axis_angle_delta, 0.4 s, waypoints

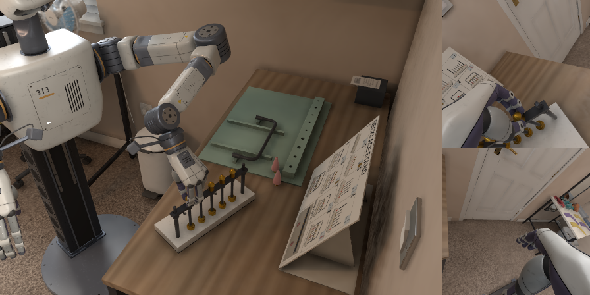R 443 -298 241, 0 0 -100, 91 -41 0, 96, tips 15 -12 123, 21 106 124, 4 106 125, -13 107 122, -28 104 102. L 569 72 141, 0 0 -100, -100 8 0, 8, tips 15 -35 124, 24 -58 125, 7 -58 125, -10 -42 59, -22 -40 54. Base. Camera 1135 -402 897, -54 57 -62, 73 68 -1

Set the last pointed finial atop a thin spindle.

right position: 0.0 0.0 0.0
left position: 0.0 0.0 0.0; gripper: 2.1; thumb: 0.0 0.7 0.0; index: 0.0 -0.8 0.0; middle: 0.0 -0.8 0.0; ring: 0.0 0.0 0.2; little: 0.1 0.0 0.1
base: 0.0 0.0 0.0
